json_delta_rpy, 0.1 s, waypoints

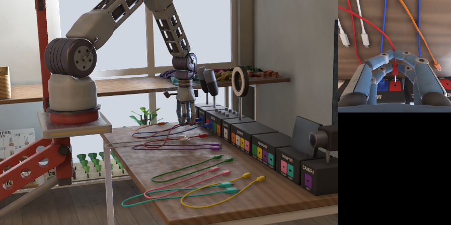R 746 318 44, 0 1 -100, 1 100 1, 0, tips 19 -7 145, 18 4 142, -18 12 145, -18 -11 145. Base. Camera 85 -1744 527, 27 94 -20, 96 -28 -3

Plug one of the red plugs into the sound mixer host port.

{"arm": {"position": {"x": 8.1, "y": -0.1, "z": -6.5}, "rotation": {"roll": 0.0, "pitch": -0.4, "yaw": 0.8}, "thumb": {"thumb_x": -1.2, "thumb_y": 32.1, "thumb_z": -23.4}, "index": {"index_x": 0.0, "index_y": -40.8, "index_z": -34.0}, "middle": {"middle_x": 0.0, "middle_y": -48.8, "middle_z": -39.8}, "ring": {"ring_x": 0.0, "ring_y": 48.5, "ring_z": -40.8}}, "base": {"forward": 0.1, "left": 0.0, "turn_left": -0.1}}
